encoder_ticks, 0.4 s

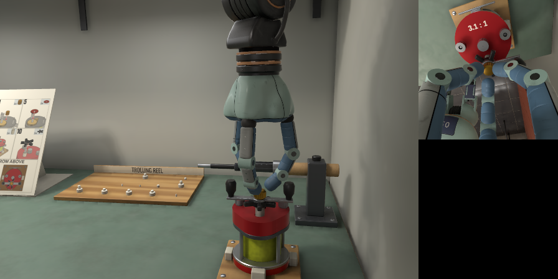R joints 26 21 105 6 45 90, 416 -210 151, 1 -1 -100, -49 -87 0, 14, tips 0 -15 147, 13 7 146, -13 7 146. Torso joints 248. Base. Camera -31 -373 309, 86 47 -20, 47 -88 -3
2345,2292,3239,2111,2562,3071,14,0,-15,147,13,7,146,-13,7,146,248,0,0,2048

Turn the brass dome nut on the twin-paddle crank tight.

2345,2291,3241,2112,2560,2488,14,0,-14,147,13,8,146,-13,8,147,248,0,0,2048
